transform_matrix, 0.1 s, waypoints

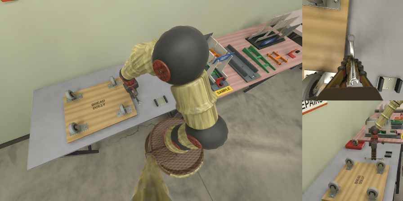R 451 190 70, 5 -2 -100, 26 -96 3, 13. Camera 35 177 800, 40 -13 -91, -29 -96 0
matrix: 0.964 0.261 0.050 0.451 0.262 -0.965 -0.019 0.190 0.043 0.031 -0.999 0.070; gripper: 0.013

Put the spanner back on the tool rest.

matrix: 0.642 0.765 0.052 0.412 0.766 -0.643 -0.010 0.097 0.026 0.046 -0.999 0.080; gripper: 0.000
